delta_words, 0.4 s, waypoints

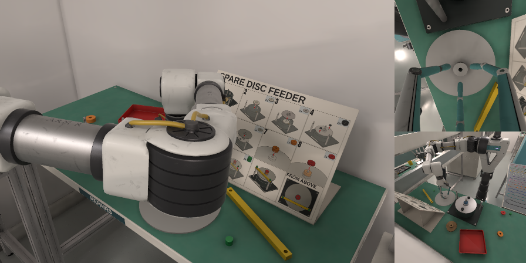R -43 582 681, -1 100 0, 98 1 19, 57, tips 0 -35 200, 30 18 200, -30 17 200. Base. Camera 627, 0 51 86, 100 0 0

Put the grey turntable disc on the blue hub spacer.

R down 26 close 1t500502500i499499500m501499500 B499500500
